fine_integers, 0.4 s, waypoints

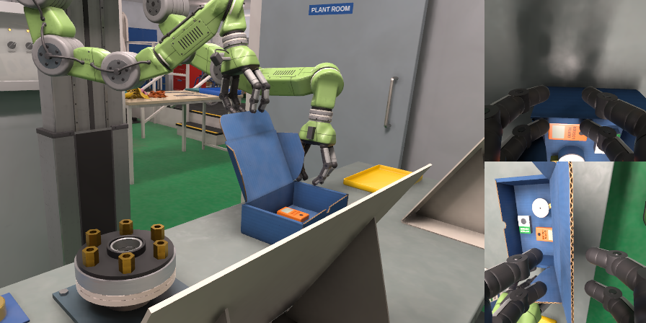R 538 60 1139, 29 1 -96, -96 -2 -29, 40, tips 19 -28 146, 18 27 146, -18 27 146, -18 -27 146. L 661 188 963, 1 -16 -99, 100 4 0, 30, tips 18 23 146, 18 -23 147, -18 -23 147, -18 23 147. Base. Camera 1106 -683 1269, -59 76 -27, 78 62 5
53839,6004,113905,-20844,20349,-3088,3975,1868,-2825,14611,1842,2749,14619,-1842,2723,14631,-1842,-2714,14632,66094,18803,96298,20946,21775,-1597,2986,1837,2288,14632,1842,-2298,14686,-1842,-2342,14655,-1842,2299,14676,0,0,0

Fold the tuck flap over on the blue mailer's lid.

54566,5995,111879,-20827,20327,-3083,2877,1868,-2310,14601,1842,2083,14568,-1842,2047,14579,-1842,-2039,14581,65872,18768,95033,20998,21922,-1516,2983,1837,2211,14638,1842,-2332,14676,-1842,-2459,14850,-1842,2799,14778,14,14,1
